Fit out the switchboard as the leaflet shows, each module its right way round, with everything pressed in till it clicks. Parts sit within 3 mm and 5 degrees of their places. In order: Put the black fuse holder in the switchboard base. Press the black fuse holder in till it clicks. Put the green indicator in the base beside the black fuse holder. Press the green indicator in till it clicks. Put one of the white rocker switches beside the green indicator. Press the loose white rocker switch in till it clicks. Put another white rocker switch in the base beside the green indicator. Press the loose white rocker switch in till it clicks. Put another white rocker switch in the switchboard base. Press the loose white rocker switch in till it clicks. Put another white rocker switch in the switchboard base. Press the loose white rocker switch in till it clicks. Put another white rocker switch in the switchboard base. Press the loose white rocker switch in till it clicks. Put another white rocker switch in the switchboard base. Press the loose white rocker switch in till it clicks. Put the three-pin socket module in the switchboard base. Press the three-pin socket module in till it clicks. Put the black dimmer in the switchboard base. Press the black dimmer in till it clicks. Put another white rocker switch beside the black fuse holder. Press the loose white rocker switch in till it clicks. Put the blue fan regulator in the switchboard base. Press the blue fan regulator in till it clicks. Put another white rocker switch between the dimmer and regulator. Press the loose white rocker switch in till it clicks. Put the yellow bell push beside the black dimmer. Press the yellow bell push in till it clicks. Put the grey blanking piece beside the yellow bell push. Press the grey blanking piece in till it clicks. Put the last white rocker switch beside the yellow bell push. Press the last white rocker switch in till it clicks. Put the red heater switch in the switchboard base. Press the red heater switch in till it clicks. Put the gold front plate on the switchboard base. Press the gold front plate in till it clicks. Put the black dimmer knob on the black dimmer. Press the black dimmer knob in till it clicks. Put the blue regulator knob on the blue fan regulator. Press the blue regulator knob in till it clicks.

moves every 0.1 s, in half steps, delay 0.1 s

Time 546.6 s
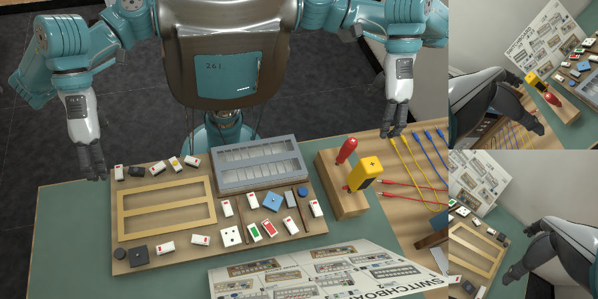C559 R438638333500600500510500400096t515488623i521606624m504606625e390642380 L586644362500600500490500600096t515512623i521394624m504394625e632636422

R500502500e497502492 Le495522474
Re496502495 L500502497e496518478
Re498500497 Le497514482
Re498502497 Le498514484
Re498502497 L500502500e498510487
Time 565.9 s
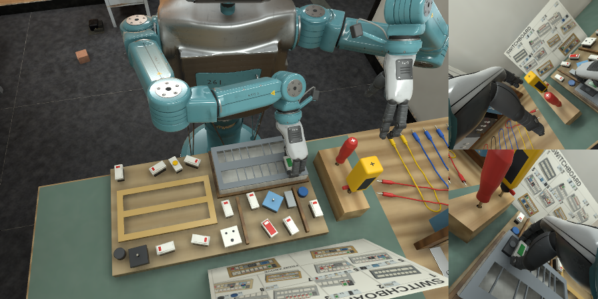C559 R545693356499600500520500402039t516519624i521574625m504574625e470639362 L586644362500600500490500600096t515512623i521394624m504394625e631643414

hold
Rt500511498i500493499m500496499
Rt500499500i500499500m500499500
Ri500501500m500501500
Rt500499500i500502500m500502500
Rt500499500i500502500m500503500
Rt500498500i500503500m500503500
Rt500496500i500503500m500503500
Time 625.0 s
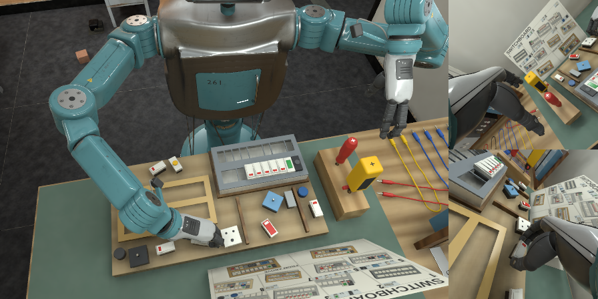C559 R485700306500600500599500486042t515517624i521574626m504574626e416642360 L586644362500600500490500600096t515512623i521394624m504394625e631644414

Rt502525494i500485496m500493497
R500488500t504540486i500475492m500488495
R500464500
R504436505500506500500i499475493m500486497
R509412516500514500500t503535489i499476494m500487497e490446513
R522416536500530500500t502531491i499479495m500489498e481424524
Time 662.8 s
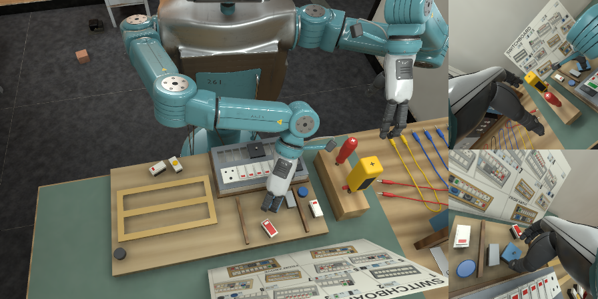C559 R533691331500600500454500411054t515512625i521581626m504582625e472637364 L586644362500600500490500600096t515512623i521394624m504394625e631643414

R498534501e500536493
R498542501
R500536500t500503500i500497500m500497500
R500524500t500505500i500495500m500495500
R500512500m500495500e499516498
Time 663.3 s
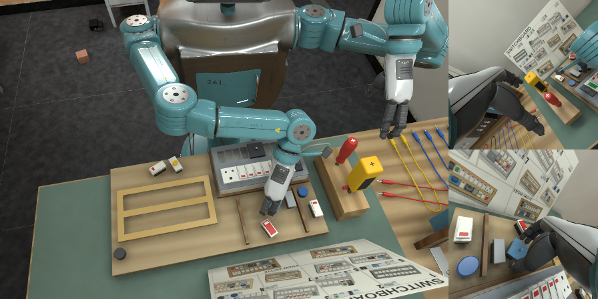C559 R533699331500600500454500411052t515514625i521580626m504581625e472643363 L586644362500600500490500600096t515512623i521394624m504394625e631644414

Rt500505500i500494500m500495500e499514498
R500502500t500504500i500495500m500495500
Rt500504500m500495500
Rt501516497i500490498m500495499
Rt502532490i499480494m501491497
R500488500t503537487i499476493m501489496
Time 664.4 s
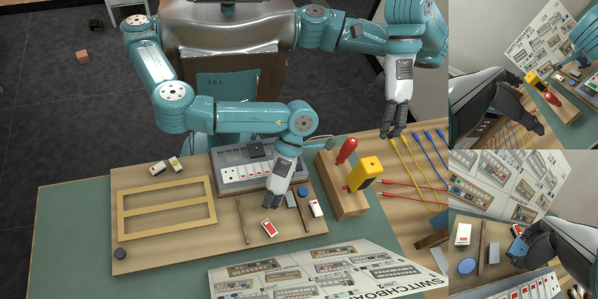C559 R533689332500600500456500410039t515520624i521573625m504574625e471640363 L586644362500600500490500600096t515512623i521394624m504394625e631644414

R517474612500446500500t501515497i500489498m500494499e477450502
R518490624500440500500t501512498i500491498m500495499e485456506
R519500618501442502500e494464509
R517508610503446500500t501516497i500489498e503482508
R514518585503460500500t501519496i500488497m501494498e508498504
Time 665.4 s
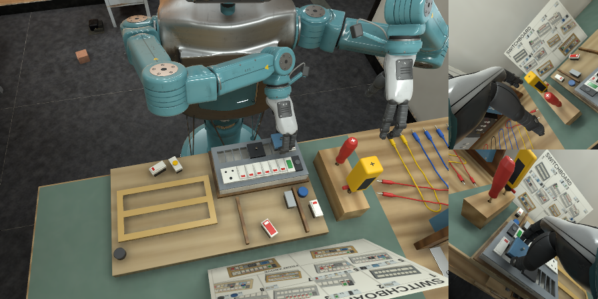C559 R539687371500600500519500402039t515519624i521573625m504574625e469628364 L586644361500600500490500600096t515512623i521394624m504394625e631644414

Rt502523495
hold
R500506500t502521495i499486497m500493498
R500512500t502520496i499487497
R500514500500498500500t502519496m500494498
R500514500i499488497
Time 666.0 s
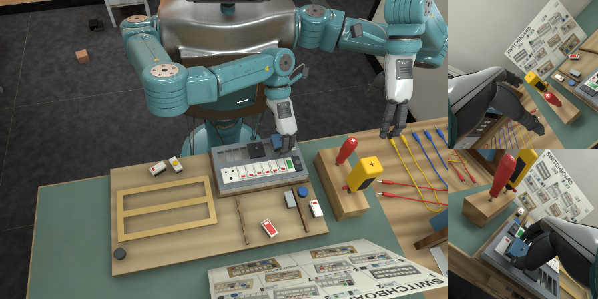C559 R539688371500600500519500402039t516519624i521573625m504574625e469629364 L586644362500600500490500600096t515512623i521394624m504394625e631644414

R498514501
R498514501
R500516500t501521495i500486497m500493498
R500516500t501522495e502518496
R500510500i500485497e502518496
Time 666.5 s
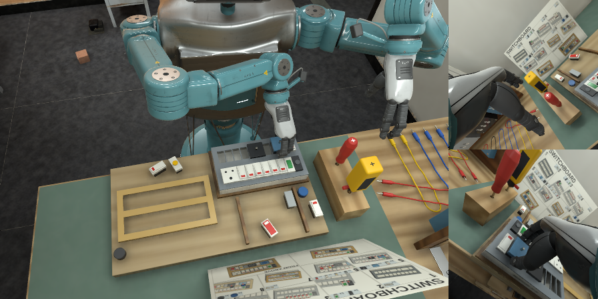C559 R539692371500600500520500402039t516519624i521573625m504574625e469631364 L586644362500600500490500600096t515512623i521394624m504394625e631644414

hold
hold
hold
Rt501511498i500493499m500496499
Rt501500500i500499500m500499500
Rt500499500i500501500m500501500
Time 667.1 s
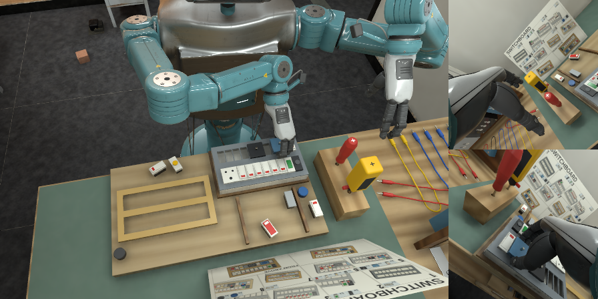C559 R539693371500600500520500402040t516518624i522574626m504574625e470633363 L586644362500600500490500600096t515512623i521394624m504394625e631644414

Rt500499500i500502500m500502500
Rt500499500i500502500m500503500
Rt500498500i500503500m500503500
Rt500496500i500503500m500503500
Rt500497500i500503500
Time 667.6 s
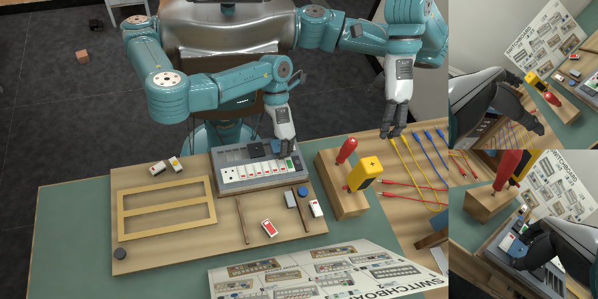C559 R539693371500600500520500402046t516516625i522577626m504577625e470633363 L586644362500600500490500600096t515512623i521394624m504394625e631644414

Rt499499500
hold
R500496500
R500484500t500501500
R500476500t500506500i499494500m500494500
R501478502t500512500i499488500m500489500
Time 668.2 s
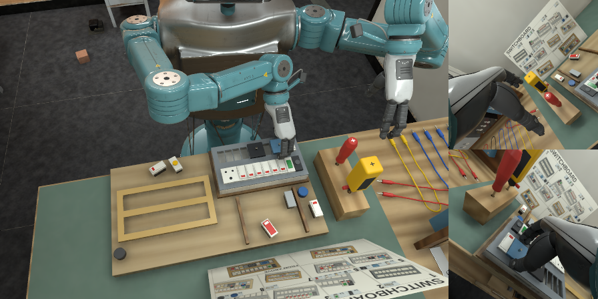C559 R539692371500600500520500402050t515514625i522579626m504579625e469632363 L586644362500600500490500600096t515512623i521394624m504394625e631644414

R501486502t500512500i500487500m500488500
Rt500511500i500494500m500493500
Rt500504500i500495500m500495500
Rt500504500m500497500
R500502500t500507498i500492498m500496499
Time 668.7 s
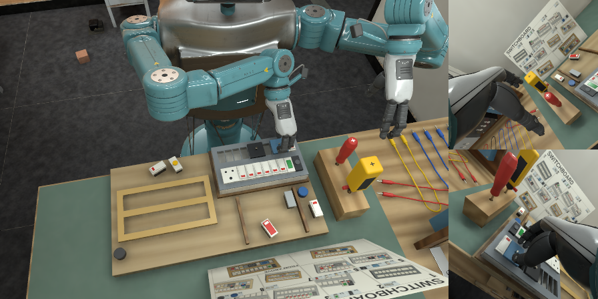C559 R539688371500600500520500402024t515528625i521567626m504567625e469631364 L586644362500600500490500600096t515512623i521394624m504394625e631644414

R500504500t500502500i500499500m500499500
R500508500
R500508500
R500516500t500499500i500501500
R500528500
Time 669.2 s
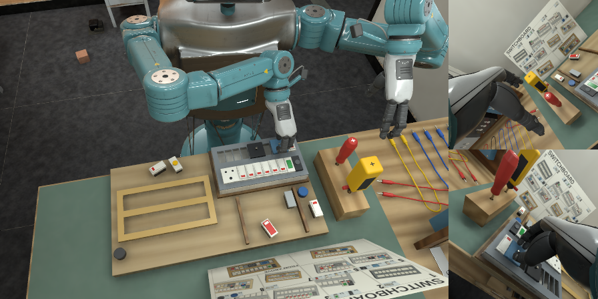C559 R539690371500600500520500402019t515530625i521564626m504564625e469631363 L586644362500600500490500600096t515512623i521394624m504394625e631644414

R500530500
hold
hold
hold
Rm501500500
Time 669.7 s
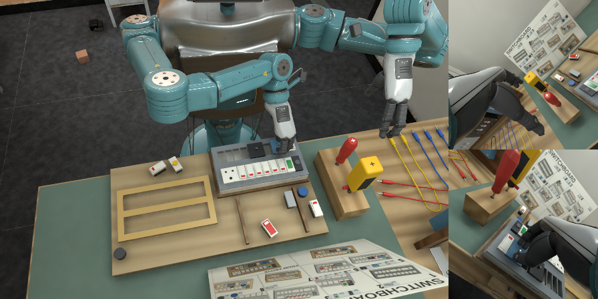C559 R540691371501600500520500402019t515530624i521564625m504564625e469633363 L586644362500600500490500600096t515512623i521394624m504394625e631644414

R500520500 L500500497
R500502500 L493502488500498500500e496494491
R497478500t501497501i501504501m500504501 L483502478500496500500t500498501i500502501m500503500e493484488
R484444495498502501500t501490500i501511500m500509500 L474502472500496500500t500492501i500508501m500508500e488476481
R461422492t500488500i500512500m500512500e458432507 L468500471500496500500t500489501i500511501m500512500e485474476
R428438481500506500500e427436500 L465504464500494500500t500488500i500513500m500512500e480474470
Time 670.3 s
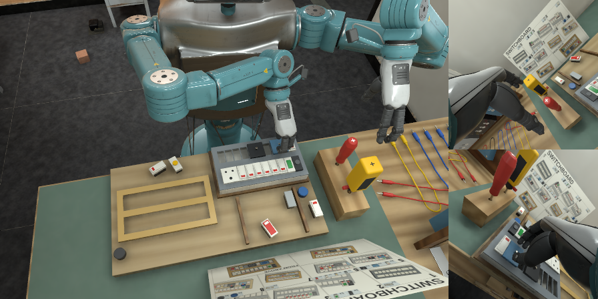C559 R538686371500600500519500402026t516527625i522568626m505567626e468630363 L583644358500600500488500599096t515509624i521397625m504397625e629641411

R402460473500508500500e403460491 L459504456500494500500t500488500i500511500m500512500e480472470
R386480471500510500500e388488484 L454508452500494500500t500488500i500512500m500512500e473464468
R382486469500510500500e383496491 L452506449498492501500t500494500i500503500m500502500e471464464
R382488469501510502500e376500498 L452506446497492500500t501480499i500512500m500506500e465474454
R382488469501510502500 L452510446499492498500t500496500i500503500e462484449
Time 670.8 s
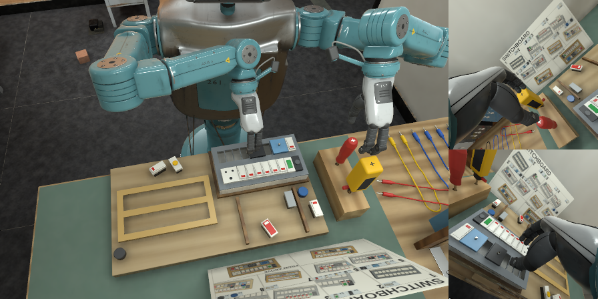C559 R514676364501600500513500401044t515518624i521576626m505576625e443621362 L572646347500600501482499598062t515492624i521415625m504414625e623633403

R382488469501510502500 L453520448500494500500t500488499i500509499m500506499
R382488469500510503500 L458530451498494501500t499505500i500498500m500502500
R382488469500510503500 L469542458m500501500
R383488471501510502500 L478550467500496500500
R383488471500510500500e382524569 L486560475
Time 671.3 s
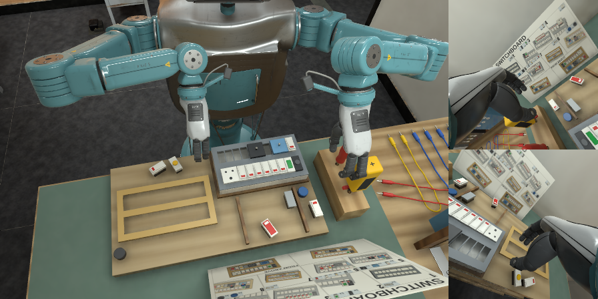C559 R483673357500600500504500400044t515517624i521576626m505576625e409624368 L561652334500600500477500597050t515484624i521420625m504418625e614632391

R383488471500510500500 L494570482
R383488471500510503500 L500574487
R382488469500510503500 L503574488e511532504
R382488469500510500500 L503572488e507530502
R382488469500510500500 L503570490e507530502
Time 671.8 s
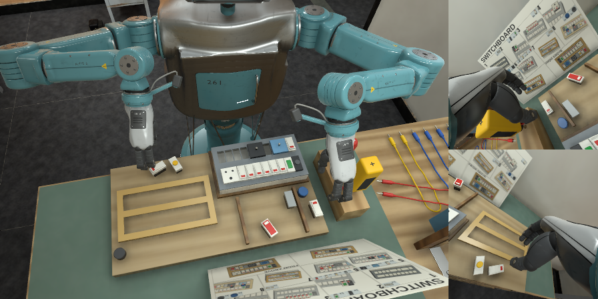C559 R452670349500600500495500400044t515517624i521576626m505576625e382633388 L559669329500600501476500597053t515487624i521419626m504419625e614640389

R383490471501510502500 L501566492
R384488469500510503500 L501558492
R394488472498510501500 L501550494
R406490475498508501500 L500542497
R428492481500506500500 L500534497
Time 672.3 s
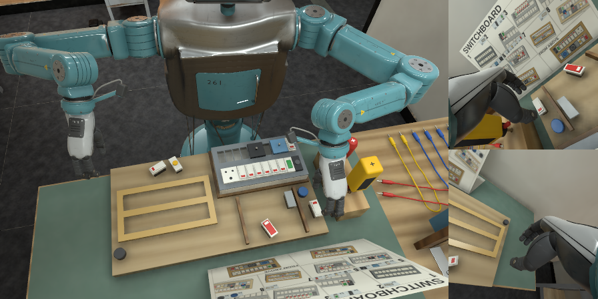C559 R422667341500600500487500401044t515517624i521576626m505576625e370643408 L560685327500600501476499597053t515487624i521419626m504419625e615648390

R449496486500504500500 L502528499
R474498492 L500516500
L500506500
hold
hold
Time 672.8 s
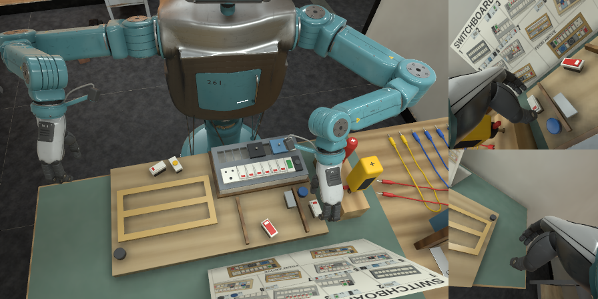C559 R410665338501600500484500401044t515517624i521576626m505576625e368645413 L560691326500600500476500597053t515487624i521419626m504419625e615651390

hold
Le502474503
Le501448504
Le499440506
Le496442505
Le494444505
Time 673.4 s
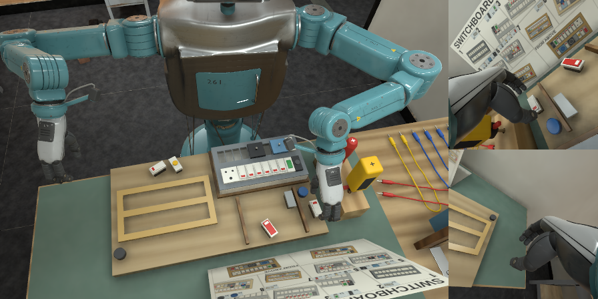C559 R410665338500600500484500401044t515517624i521576626m505576625e368644413 L560691326500600500476500597053t515487624i521419626m504419625e615643391

Le491446504
Le488446504
Re500502500 Le486448505
hold
hold
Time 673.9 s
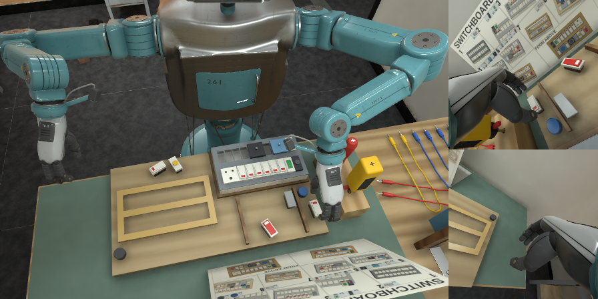C559 R410665338500600500484500401044t515517624i521576626m505576625e368644413 L560691326500600500476500597053t515487624i521419626m504419625e613629392

hold
L502516499
L502534499
R500500500 L503542500e501514494
L500536500t500497500i500503500m500503500e498510494
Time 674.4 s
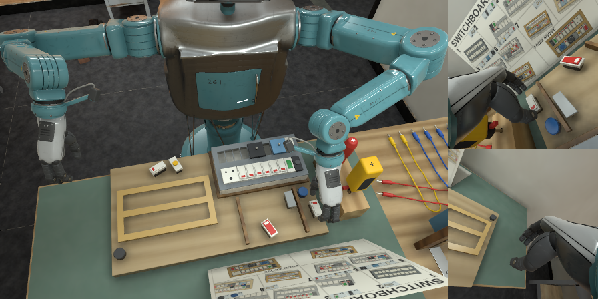C559 R410665338500600500484500401044t515517624i521576626m505576625e368645413 L560694326500600501476500597053t515487624i521419626m504419625e613629391

L500522500t500495500i500505500m500505500
L500512500
Lt500496500i500505500m500505500
Lt500496500i500506500m500505500
Lt500501500
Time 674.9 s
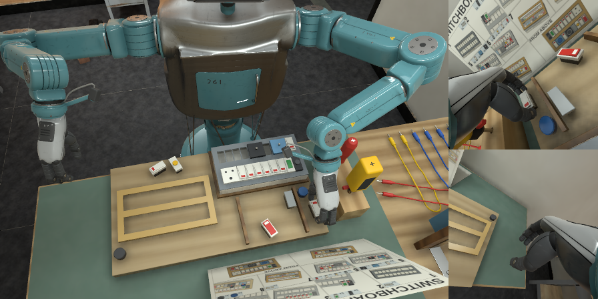C559 R410665338500600500484500401044t515517624i521576626m505576625e368644413 L560700326500600501476499597044t515483624i521424626m504424625e612631390

Lt501484497i500510498m500504499
Lt503467490i499520494m500509497
L500488500t504457485i499525492m500512496
L500466500t504462487i499523493m500511496
L500436503500504500500t504463488i500524493m500513496
